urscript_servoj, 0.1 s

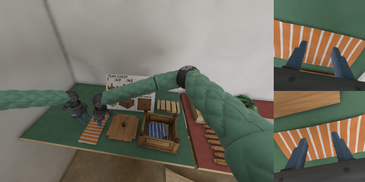R joints 85 13 -108 96 80 -64 13, 694 172 73, 4 13 -99, -96 27 -1, 47. L joints 94 52 -120 105 95 -57 -58, 727 287 75, -5 -17 -98, 96 -28 0, 48. Torso joints 759. Camera 153 -6 732, 79 -10 -60, -13 -99 0
servoj([1.4773, 0.2218, -1.8806, 1.6828, 1.3894, -1.1209, 0.2202]) # right
rq_move(145) # right
servoj([1.6460, 0.9109, -2.1024, 1.8242, 1.6524, -0.9935, -1.0157]) # left
rq_move(143) # left
set_torso([0.759])

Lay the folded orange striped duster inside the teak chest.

servoj([1.4750, 0.2214, -1.8814, 1.6810, 1.3879, -1.1197, 0.2192]) # right
servoj([1.6436, 0.9109, -2.1028, 1.8228, 1.6504, -0.9916, -1.0160]) # left
